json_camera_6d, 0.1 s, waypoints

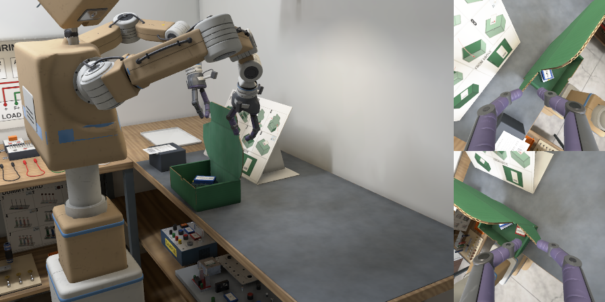R 47 -52 1526, -7 77 63, 80 42 -42, 25, tips 0 -21 146, 0 20 146. L -81 -132 1792, 23 97 -2, -39 8 -92, 24, tips 0 21 146, 0 -20 146. Base. Camera 659, -2 -95 -30
{"right": {"position": [0.047, -0.052, 1.526], "rotation": [0.592, -0.480, 0.647, 0.803, 0.419, -0.424], "gripper": 0.025, "thumb": [0.000, -0.021, 0.146], "index": [0.000, 0.020, 0.146]}, "left": {"position": [-0.081, -0.132, 1.792], "rotation": [0.890, -0.218, -0.400, -0.393, 0.077, -0.916], "gripper": 0.024, "thumb": [0.000, 0.021, 0.146], "index": [0.000, -0.020, 0.146]}, "base": [0.000, 0.000, 0.000]}

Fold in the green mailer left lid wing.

{"right": {"position": [0.046, -0.052, 1.530], "rotation": [0.471, -0.542, 0.697, 0.880, 0.343, -0.329], "gripper": 0.025, "thumb": [0.000, -0.021, 0.146], "index": [0.000, 0.021, 0.146]}, "left": {"position": [-0.082, -0.133, 1.792], "rotation": [0.892, -0.217, -0.396, -0.388, 0.080, -0.918], "gripper": 0.025, "thumb": [0.000, 0.021, 0.146], "index": [0.000, -0.020, 0.146]}, "base": [0.000, 0.000, 0.000]}
